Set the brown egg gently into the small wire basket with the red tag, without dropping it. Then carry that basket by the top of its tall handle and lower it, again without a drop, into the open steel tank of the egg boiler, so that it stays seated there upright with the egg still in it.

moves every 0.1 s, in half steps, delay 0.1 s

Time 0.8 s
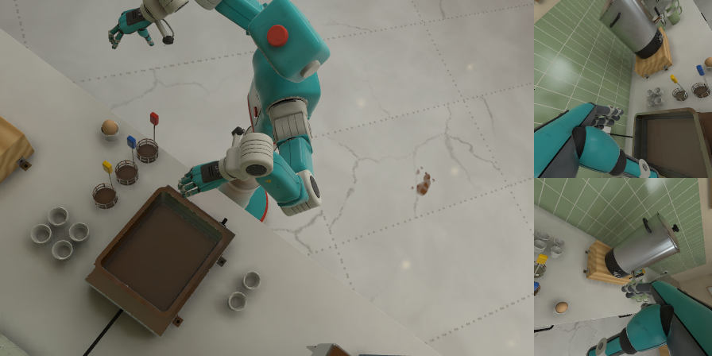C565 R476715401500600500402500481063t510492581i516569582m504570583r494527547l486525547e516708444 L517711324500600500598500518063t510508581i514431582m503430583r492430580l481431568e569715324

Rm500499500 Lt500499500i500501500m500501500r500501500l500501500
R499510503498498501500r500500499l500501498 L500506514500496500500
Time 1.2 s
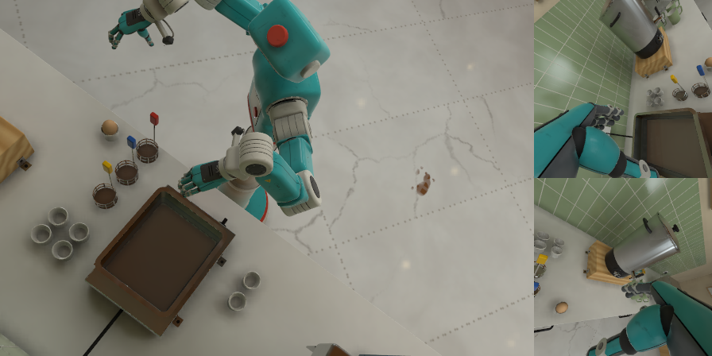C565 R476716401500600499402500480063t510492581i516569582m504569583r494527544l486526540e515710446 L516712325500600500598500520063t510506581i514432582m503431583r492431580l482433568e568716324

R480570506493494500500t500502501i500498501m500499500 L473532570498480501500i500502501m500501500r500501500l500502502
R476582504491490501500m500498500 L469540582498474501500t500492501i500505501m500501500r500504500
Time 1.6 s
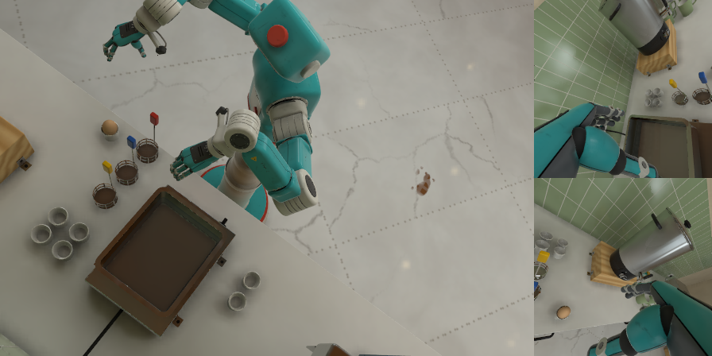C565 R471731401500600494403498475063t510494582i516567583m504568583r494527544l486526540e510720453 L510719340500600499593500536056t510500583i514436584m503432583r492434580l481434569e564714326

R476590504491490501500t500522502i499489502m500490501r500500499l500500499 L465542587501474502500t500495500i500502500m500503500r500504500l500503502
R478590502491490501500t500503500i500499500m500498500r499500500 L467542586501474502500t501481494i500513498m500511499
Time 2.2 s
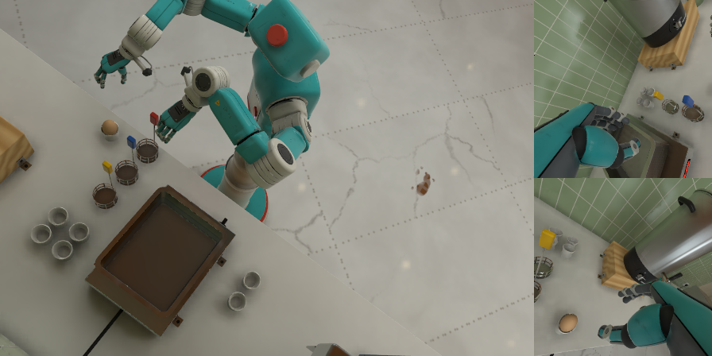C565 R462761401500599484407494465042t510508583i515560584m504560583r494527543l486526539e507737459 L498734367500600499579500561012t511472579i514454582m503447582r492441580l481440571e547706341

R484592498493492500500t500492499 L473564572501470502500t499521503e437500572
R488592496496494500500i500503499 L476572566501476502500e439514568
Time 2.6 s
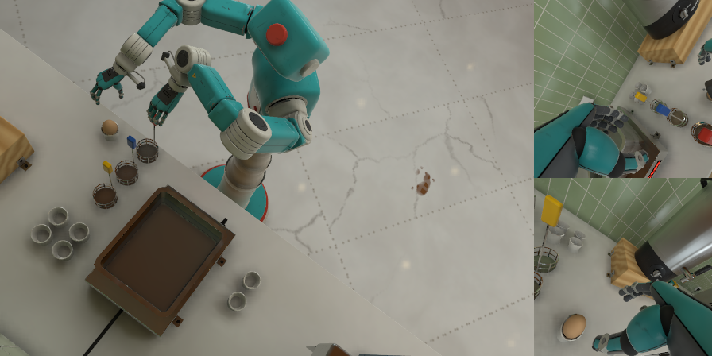C565 R458781400501598480408493460052t510500582i516562583m504562583r494527544l486526540e507748458 L492749382500600499566501576039t510493582i514444583m503445583r492443580l481442572e535707355

R493588493498498501500 L483582544502488499500
R496574493498496501500 L488572534503490501500
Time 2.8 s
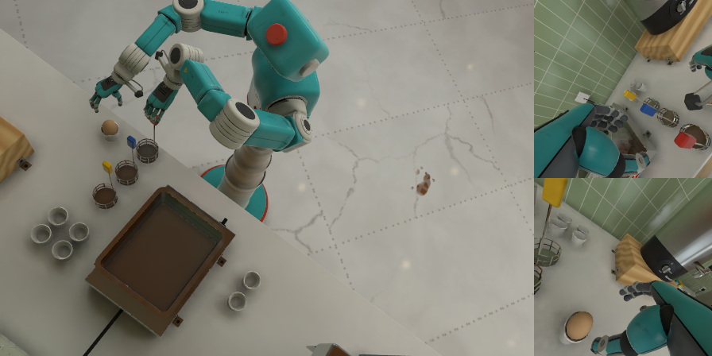C565 R457791400501598479409492460053t510499582i515563583m504563583r494527544l486526540e507753456 L490758387500600499562501579040t510494582i514444583m503445583r492443580l481442572e530712360

R500556496 L494558520501492502500
R502532496 L499536510
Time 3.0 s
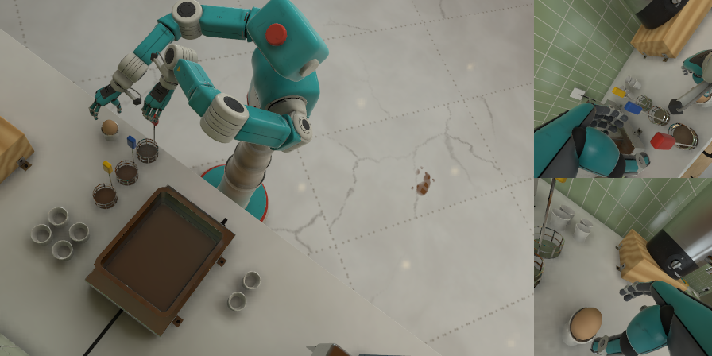C565 R456798399501598478409492458053t510499582i515563583m504563583r494527544l486526540e507756454 L488765390500600500559500581040t510494582i514444583m503445583r492443580l481442572e527715363

R503512498498500501500 L502514503500498500500
hold
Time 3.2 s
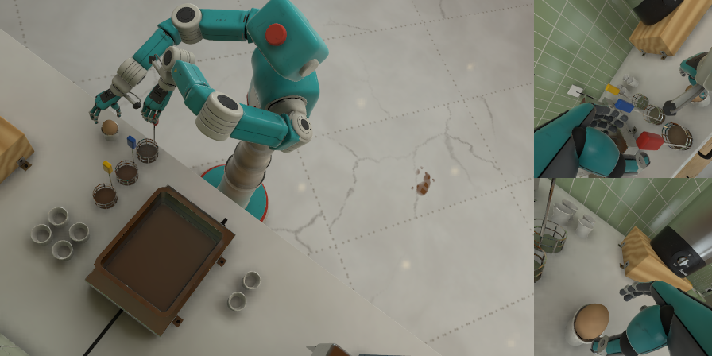C565 R455801399501598478410492458053t510499582i515563583m504563583r494527544l486526540e508757453 L488768391500600500558500581040t510494582i514444583m503445583r492443580l481442572e526716364

hold
hold
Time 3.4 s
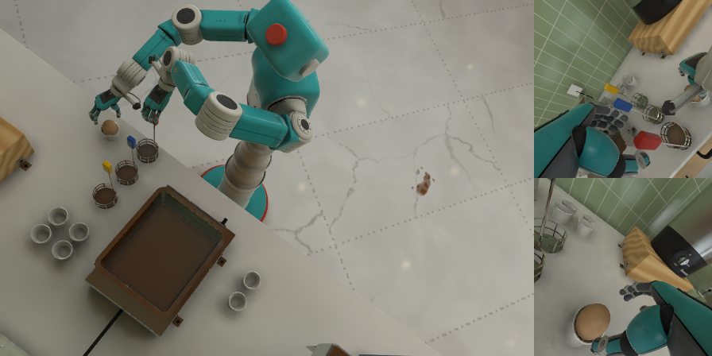C565 R455801399501597477409491458053t510499582i515563583m504563583r494527544l486526540e508757453 L488768391500600500558500582040t510494582i514444583m503445583r492443580l481442572e526716364

hold
R507498500
R511496498 L505498497
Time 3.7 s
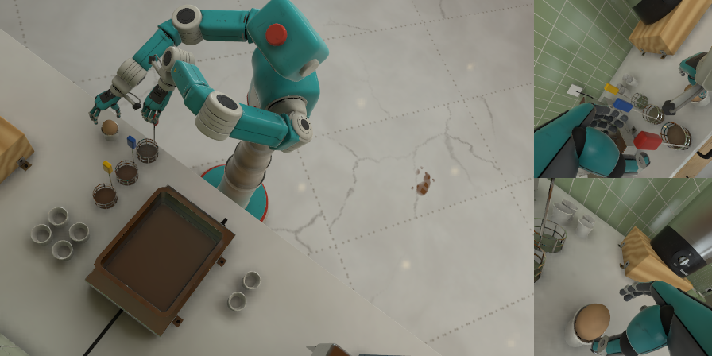C565 R455801399501597477410491458053t510499582i515563583m504563583r494527544l486526540e508757453 L488768391500600500558500582040t510494582i514444583m503445583r492443580l481442572e526716364

hold
hold
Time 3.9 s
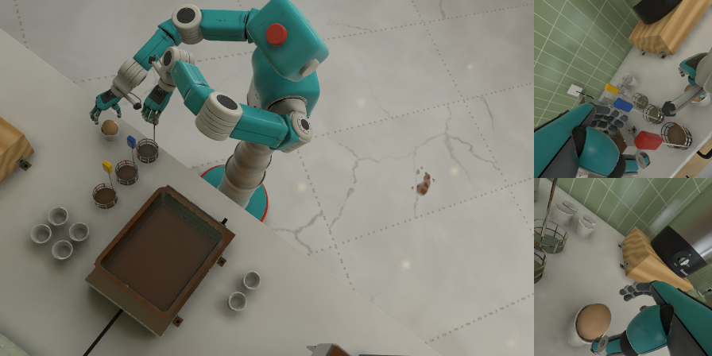C565 R456801399501597477409491458053t510499582i515563583m504563583r494527544l486526540e508757453 L488768391500600500558500582040t510494582i514444583m503445583r492443580l481442572e526716364

L504498500
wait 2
R506506498 L503508498
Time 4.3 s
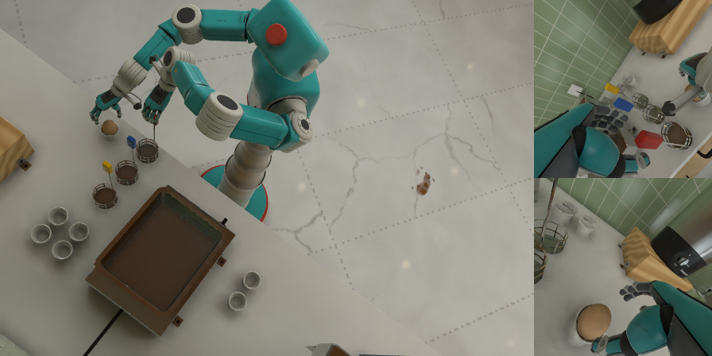C565 R456801399501597477409491458053t510499582i515563583m504563583r494527544l486526540e508757453 L488768391500600500558500582040t510494582i514444583m503445583r492443580l481442572e526716364

R508516497 L503520498
R507522496502500499500 L503526498
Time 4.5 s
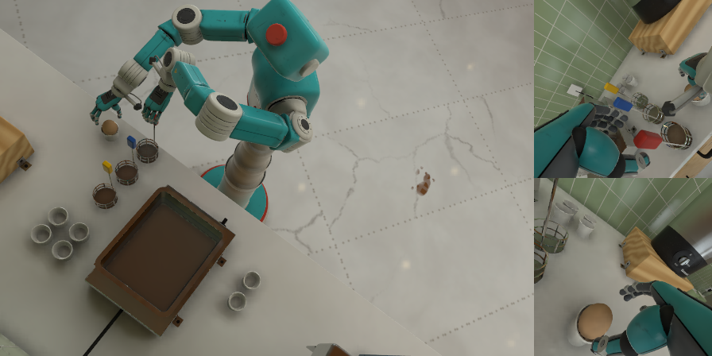C565 R456803398501597477410491458053t510499582i515563583m504563583r494527544l486526540e508758453 L488770391500600500558500582040t510494582i514444583m503445583r492443580l481442572e526717364

R505522497t500502500i500498500m500498500 L504528500t500497500i500501500m500502500r500502500l500501500
R507520496t500505501r500500499l501500499 L504524500t500496500m500501500r500504500l500504500
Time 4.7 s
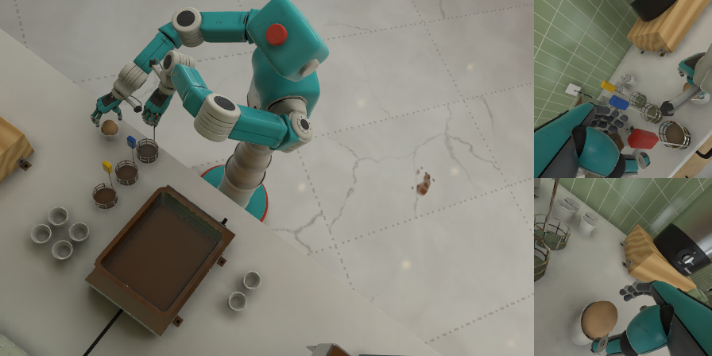C565 R456805398501598478409492458053t510499582i515563583m504563583r494527544l486526540e508758452 L488772391500600500558500582040t510494582i514444583m503445583r492443580l481443572e525718364

R508518497t500501500m500499500l501500500 L504522500t500498500m500501500
R506512498t500504500i500495500m500495500 L503516501t500495500i500504500m500505500r500505500l500504500
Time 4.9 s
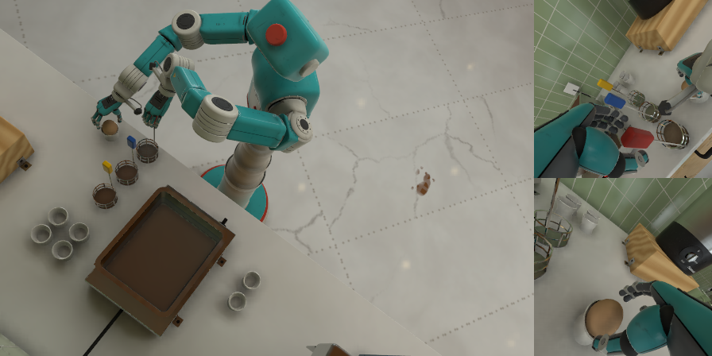C565 R456808398501598478409492458049t510502583i515561583m504561583r494527543l486526539e508760451 L488776391500600500558500582036t510491582i514445583m503446583r492447580l481446572e524720364

R504506500t500502499i500495500 L502508499r500505500l500504500
R504502500t500503500i500495500m500495500 L503504498t500496500i500505500m500505500r500505500
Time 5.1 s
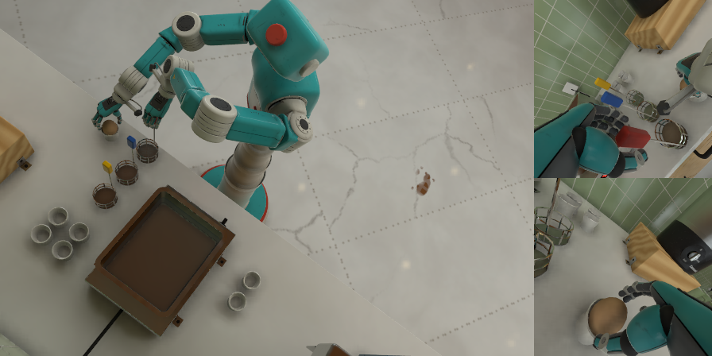C565 R456809398501598478409492458043t510504582i515557583m504558583r494527543l486526540e508760450 L488777391500600500558500582030t510489582i514448583m503449583r492450580l481448572e524721364

R506500498t500504500i500495500m500495500 Lt500496500i500505500m500505500r500505500l500504500
R507500500t500505500i500495500m500495500 L504502500t500496500i500506500m500505500r500505500l500504500
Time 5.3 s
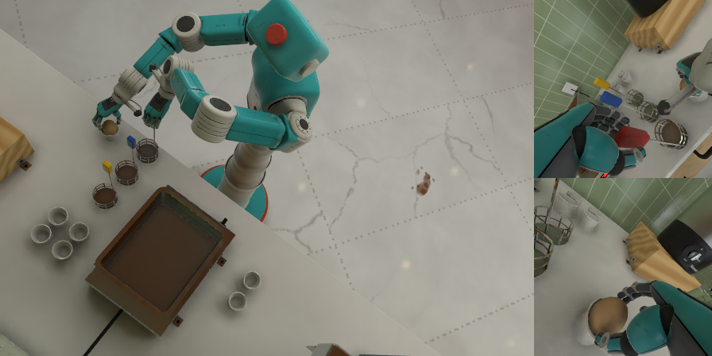C565 R456809397501598478409492458039t510506582i515555583m504555583r494527543l486526540e508761450 L488777391500600500558500582026t510487582i514450583m503452583r492453580l481450572e524721364

R507500500i500495500m500495500 Lt500496500i500506500m500505500r500505500l501504500
Rt500504500i500495500m500495500 Lt500496500i500506500m500505500r500505500l501505500
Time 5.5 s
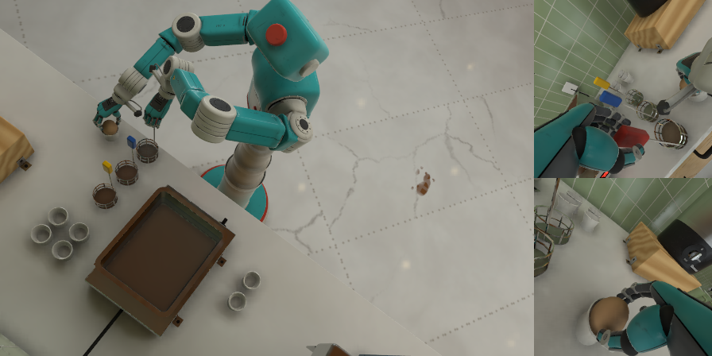C565 R456809398501598478409492458034t510508582i515553583m504553583r494527543l486526540e508761450 L488778391500600500558500582021t510485582i514453583m503455583r492455580l481453572e524721364

Rt500499500i500501500m500497500 Lt500496500i500506500m500505500r500505500l500505500
Rt500506499i500498499m500498499 Lt500496500i500506500m500505500r500505500l500506500
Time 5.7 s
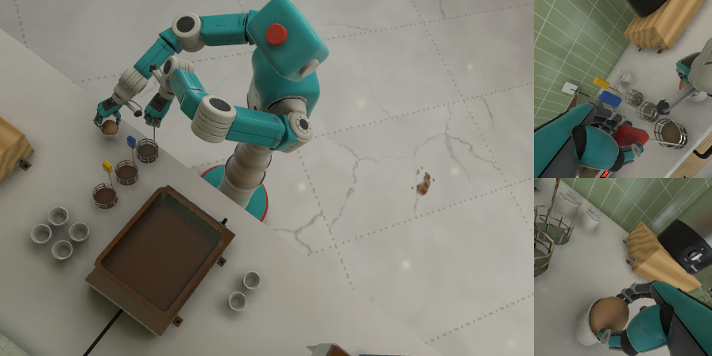C565 R456809397501598478409492458033t510508582i516552583m504551583r494527543l486526540e508761450 L488778391500600500558500582014t510482582i514458583m503458583r492459580l482456573e524721364

Rt500512498i500495499m500496498r500500499l500500498 Lt500496500i500507500m500505500r500505500l500506500
Rt501516497i499493499m500493498r500500498 Lt500499500i500504500m500502500r500506500l500507500
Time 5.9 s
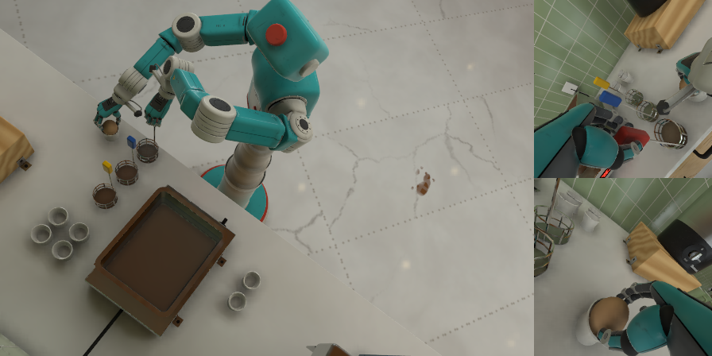C565 R456809397501598478409492458032t510509582i516552582m504551583r494527543l486526539e508761450 L488778391500600500558500582012t510482583i514460584m503460583r492462580l482460573e524721364

Ri499493499 Lt500493498i500504498m500501499
Ri499491499m500492498r500500498l500500498 L502500499t501486495i499505497m500502498
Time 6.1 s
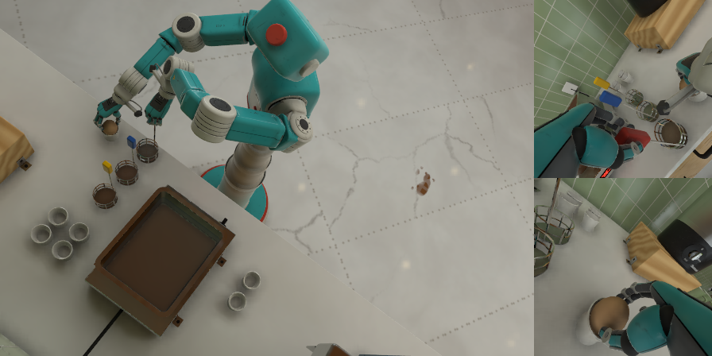C565 R456809397501598478409492458031t510510582i515551582m504551583r494527542l486526538e508761450 L488777391500600500558500582011t510482583i514461584m503461583r492466580l481464573e524721364

Rr500500498 Lt502483494i499507497m500503498
Lt502485495i499508497m500504498
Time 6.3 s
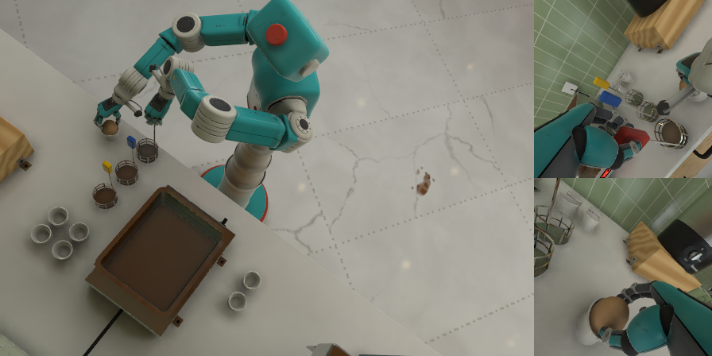C565 R456809397501598478409492458031t510510582i515551583m504551583r494527540l486526537e508761450 L488778391500600500558500582010t510480582i513460583m503460583r492466580l482465573e524721364

Li500510496m500506498r500501500l500501500
Ri500492499r500500498l500500498 Li500511496
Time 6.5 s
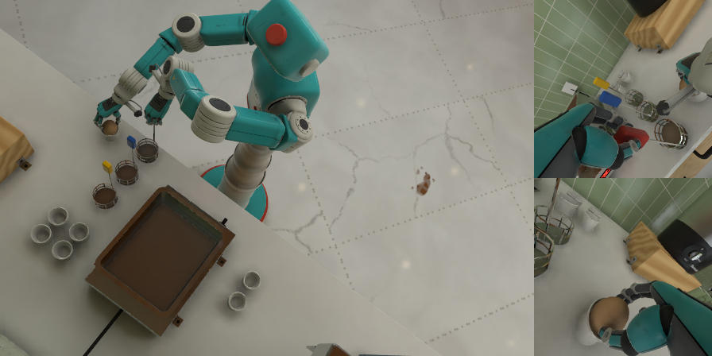C565 R456809397501598478409492458031t510510582i515551583m505551583r494527540l486526536e508761450 L488778391500600500558500582010t510479582i513460583m502460583r492466580l482465573e524721365

R506490501 L504486500501502502500t501486495
R506476501 L504468500501508502500
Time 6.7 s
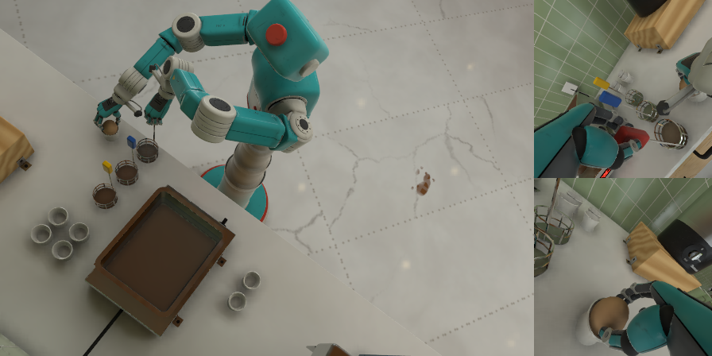C565 R456809398502598478409492458031t510510582i516551583m505550583r494527538l486526535e508760450 L488777391500600500558500581010t510480582i514460583m502460583r492467580l481466573e524721364

R507458500 L507448500500512500500
R509444499 L513434501500516500500
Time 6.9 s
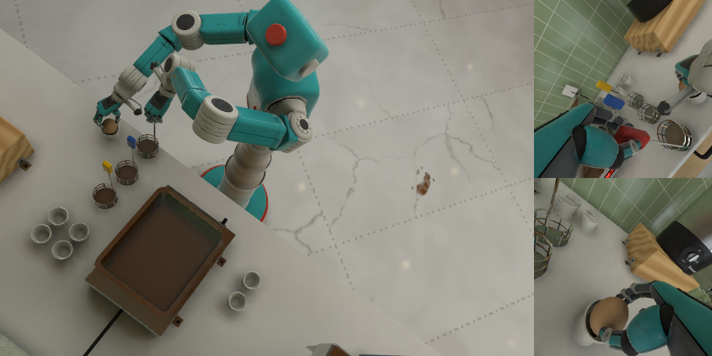C565 R456805398501598478409492458031t510510582i516551583m505550583r494526538l486526534e508759452 L488772391500600500562500579010t510480582i514460583m502460583r492467580l481466573e526718363

R513436499500496500500 L518432502498522501500
R521430499499492498500 L521438503498528501500
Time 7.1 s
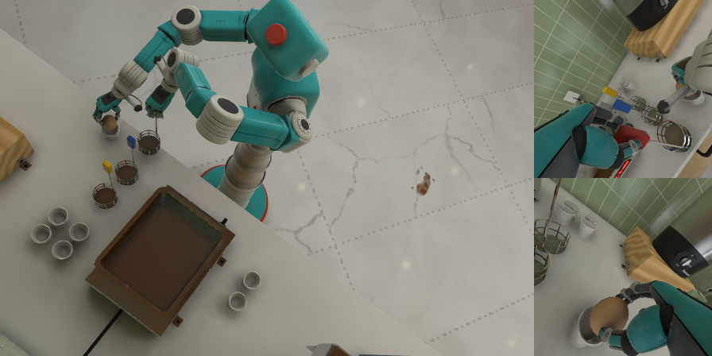C565 R457798397502598478410492457031t510510582i516551583m505550583r494526538l486526534e507755454 L490764391499600500568501574010t510480582i514460583m502460583r492467580l481466573e528714361

R534426502498486497500 L525442503500534500500
R546420501500480496500 L529442505501536502500
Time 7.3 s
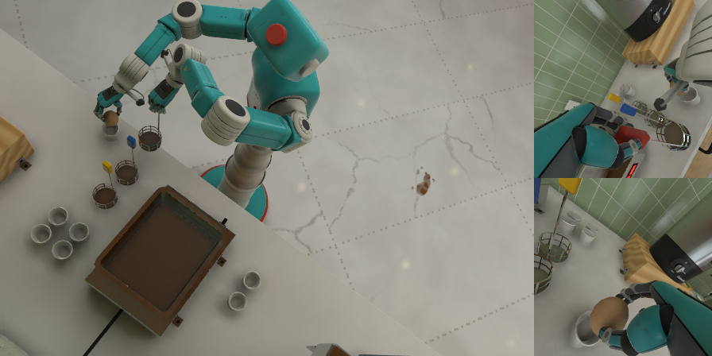C565 R460791398504597477412493453031t510510582i516551583m505550583r494526538l486526534e507752457 L492758392499600499576501565009t510480582i514460583m502460583r492467580l481466573e531711358

R553416501500476496500 L533442507499534503500
R556416502498474494500 L535442506498534501500
